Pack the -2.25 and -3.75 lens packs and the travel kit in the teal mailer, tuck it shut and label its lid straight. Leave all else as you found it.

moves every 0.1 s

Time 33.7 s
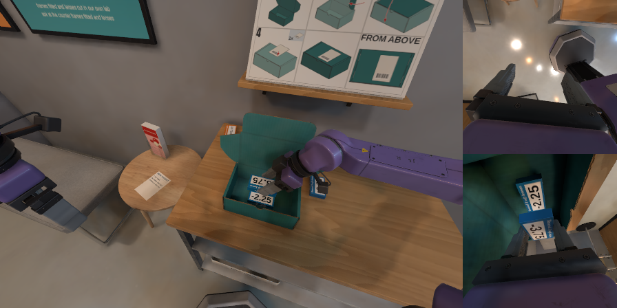C545 R526613326448584516470500405050e625559270 L421576285500600500591500459094e369557230 E495545

R505542504
R504538503
R503531502
R501525500
R501518500
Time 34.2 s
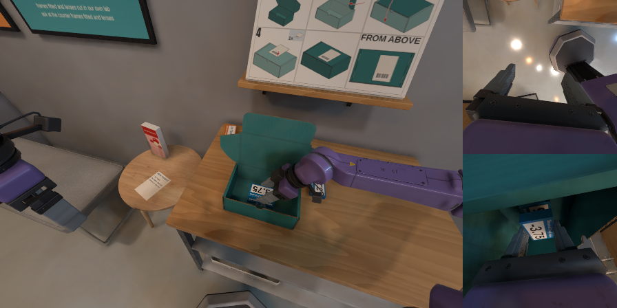C545 R528626327448584516470500405050e624563272 L421576285500600500591500459094e369557230 E495545

R500512499
R500506500500500500518
R500502500
hold
hold
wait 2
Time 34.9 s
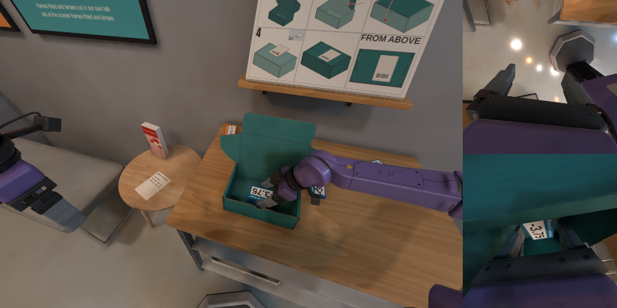C545 R528629327448584516470500405068e624563272 L421576285500600500591500459094e369557230 E495545

R500487499
R499474498
R499459497
R499451495
R502448492499500499500
